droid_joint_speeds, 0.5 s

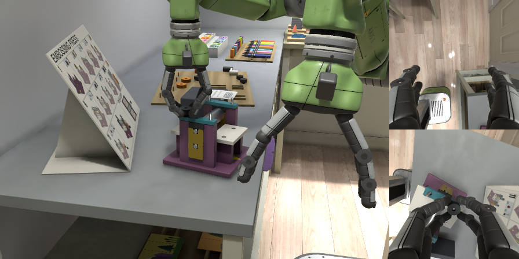R joints -50 69 -7 42 133 131 166, 481 289 937, 0 0 -100, 95 30 0, 9, tips 19 -13 147, 18 12 147, -18 13 147, -18 -13 147. L joints 69 -14 82 58 122 145 -130, 245 629 969, 9 23 -97, 99 -7 7, 126, tips 18 74 147, 18 -74 147, -18 -74 147, -18 74 147. Torso joints 673. Base. Camera 276 1134 1229, 20 -91 -36, -98 -22 0

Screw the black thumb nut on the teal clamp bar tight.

[0.00, -0.04, 0.10, -0.06, 0.00, 0.00, -1.38, 0.93, 0.000, 0.000, 0.000, 0.000, 0.000, 0.000, 0.000, -0.002, 0.000, 0.000, 0.006, -0.003, 0.00, 0.00, 0.00, 0.00, 0.00, 0.00, 0.00, 0.00, 0.000, 0.000, 0.000, 0.000, 0.000, 0.000, 0.000, 0.000, 0.000, 0.000, 0.000, 0.000, 0.000, 0.000, 0.000, 0.000]
